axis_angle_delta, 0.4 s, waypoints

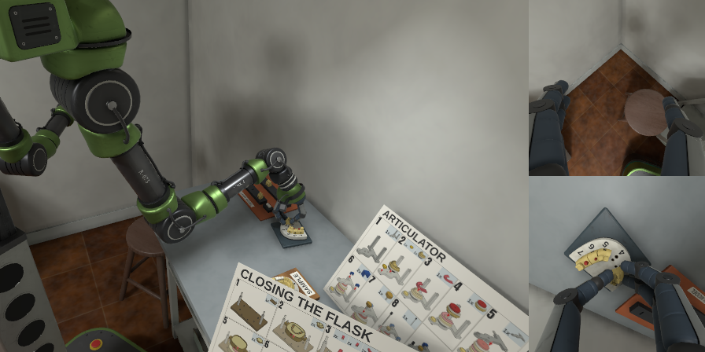R 559 -444 57, 8 -2 -100, -21 98 -4, 9, tips 0 -13 144, 12 14 146, -12 13 146. L 610 416 53, 57 20 -80, 21 -97 -9, 126, tips 0 75 145, 12 -74 147, -12 -74 147. Base. Camera -331 -768 849, 75 36 -56, 48 -87 9

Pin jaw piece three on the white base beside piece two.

right position: 0.0 0.0 -0.4; rotation: 0.32 0.90 0.31 0.1; gripper: 0.0; thumb: 0.0 0.7 -0.3; index: 0.0 -0.6 -0.2; middle: 0.0 -0.5 -0.2
left position: 0.0 0.0 0.0; rotation: 0.46 -0.89 -0.02 0.1
base: 0.0 0.0 0.0
